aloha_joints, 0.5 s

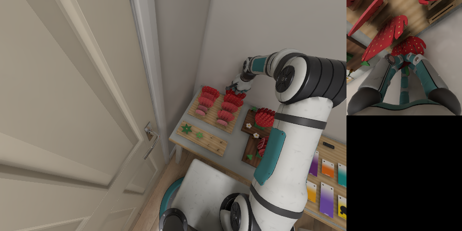R joints -15 44 87 -7 35 20, 710 154 120, 26 0 -97, 97 -1 26, 12, tips 0 -11 148, 11 -3 148, 8 13 147, -9 13 147, -10 -3 149. Torso joints 710. Base. Camera 2 220 831, 44 24 -87, 48 -88 0
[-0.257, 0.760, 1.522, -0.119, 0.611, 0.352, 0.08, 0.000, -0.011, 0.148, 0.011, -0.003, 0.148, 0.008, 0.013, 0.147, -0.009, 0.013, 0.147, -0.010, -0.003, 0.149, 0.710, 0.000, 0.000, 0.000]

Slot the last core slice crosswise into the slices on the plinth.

[-0.253, 0.747, 1.485, -0.082, 0.710, 0.316, 0.00, 0.000, -0.006, 0.145, 0.003, -0.001, 0.144, 0.005, 0.007, 0.144, -0.006, 0.008, 0.144, -0.001, -0.001, 0.144, 0.710, 0.000, 0.000, 0.000]
